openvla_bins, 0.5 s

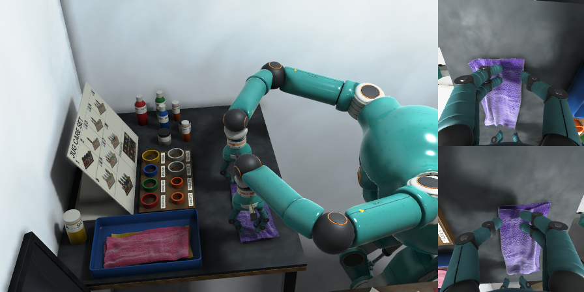R 64 108 1582, 6 79 61, 99 -12 5, 29, tips 0 -24 146, 12 22 147, -12 22 147. L 88 238 1415, 6 78 62, -99 11 -5, 29, tips 0 24 146, 12 -22 147, -12 -22 147. Base. Camera 1110, -3 -79 -61

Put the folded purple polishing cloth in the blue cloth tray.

118 135 132 129 134 120 59 128 128 128 128 128 128 128 128 128 118 139 131 128 133 119 59 128 128 128 128 128 128 128 128 128 128 128 128
